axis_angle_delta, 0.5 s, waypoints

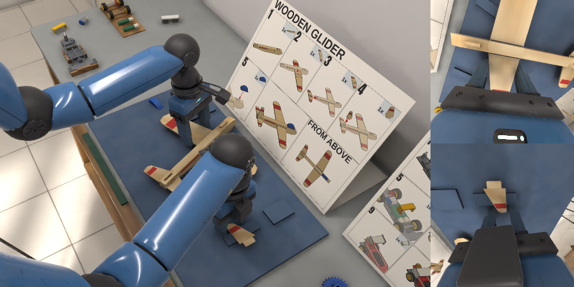R 484 -49 22, 0 0 -100, -99 -17 0, 33. L 549 195 34, 4 -13 -99, -94 -34 1, 56. Base. Camera 217 -419 811, 35 55 -76, 85 -53 0

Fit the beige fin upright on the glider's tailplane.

right position: 0.0 0.0 0.4; gripper: 0.0
left position: 0.0 0.0 -0.1; rotation: 0.50 0.85 -0.16 0.3; gripper: 4.7
base: 0.0 0.0 0.0
